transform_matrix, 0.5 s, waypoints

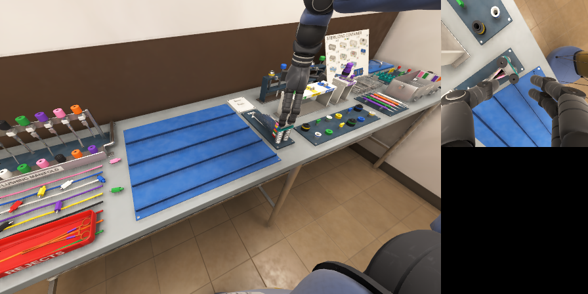R 627 -405 159, 1 1 -100, -90 44 0, 60, tips 0 -42 177, 15 41 178, -15 40 178. Base. Head -14 44. Camera 135 -27 535, 69 -17 -70, -24 -97 0
matrix: -0.438 -0.899 0.007 0.627 -0.899 0.438 0.006 -0.405 -0.008 -0.004 -1.000 0.159; gripper: 0.060; thumb: 0.000 -0.042 0.177; index: 0.015 0.041 0.178; middle: -0.015 0.040 0.178
base: 0.000 0.000 0.000
head: -0.246 0.770

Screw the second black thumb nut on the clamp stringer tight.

matrix: -0.564 -0.826 0.009 0.581 -0.826 0.564 -0.001 -0.365 -0.004 -0.008 -1.000 0.225; thumb: 0.000 -0.043 0.176; index: 0.015 0.040 0.178
head: -0.244 0.771
